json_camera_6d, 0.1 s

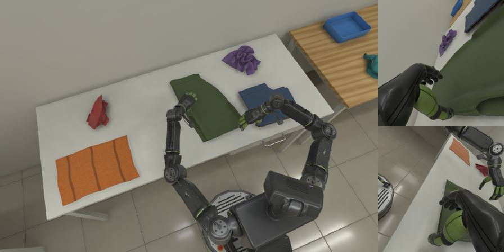R 340 3 1293, 2 45 89, -96 25 -11, 73, tips 15 3 124, 21 91 126, 4 90 125, -13 92 122, -27 92 108. L 5 -129 1368, 1 -1 100, -64 77 1, 73, tips 15 -2 124, 21 -90 126, 4 -91 125, -13 -91 121, -27 -92 108. Base. Camera 2066, -2 -43 -90
{"right": {"position": [0.340, 0.003, 1.293], "rotation": [0.267, 0.859, -0.437, -0.964, 0.246, -0.105], "gripper": 0.073, "thumb": [0.015, 0.003, 0.124], "index": [0.021, 0.091, 0.126], "middle": [0.004, 0.090, 0.125], "ring": [-0.013, 0.092, 0.122], "little": [-0.027, 0.092, 0.108]}, "left": {"position": [0.005, -0.129, 1.368], "rotation": [0.771, 0.637, 0.002, -0.637, 0.771, 0.014], "gripper": 0.073, "thumb": [0.015, -0.002, 0.124], "index": [0.021, -0.090, 0.126], "middle": [0.004, -0.091, 0.125], "ring": [-0.013, -0.091, 0.121], "little": [-0.027, -0.092, 0.108]}, "base": [0.000, 0.000, 0.000]}

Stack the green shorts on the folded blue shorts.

{"right": {"position": [0.324, -0.025, 1.305], "rotation": [0.134, 0.885, -0.447, -0.991, 0.125, -0.051], "gripper": 0.073, "thumb": [0.015, 0.003, 0.124], "index": [0.021, 0.091, 0.125], "middle": [0.004, 0.090, 0.125], "ring": [-0.013, 0.091, 0.122], "little": [-0.027, 0.093, 0.108]}, "left": {"position": [0.003, -0.126, 1.366], "rotation": [0.825, 0.564, -0.023, -0.564, 0.825, -0.033], "gripper": 0.073, "thumb": [0.015, -0.003, 0.124], "index": [0.021, -0.091, 0.126], "middle": [0.004, -0.091, 0.125], "ring": [-0.012, -0.090, 0.122], "little": [-0.027, -0.092, 0.108]}, "base": [0.000, 0.000, 0.000]}
